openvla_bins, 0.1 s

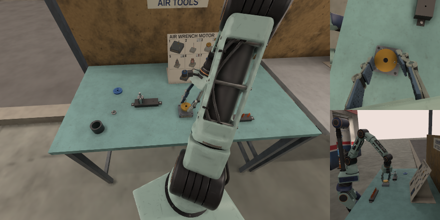R 117 -32 736, -38 73 56, -50 -68 54, 57. Camera 624, 0 -63 -78

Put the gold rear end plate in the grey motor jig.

128 129 129 128 128 128 83
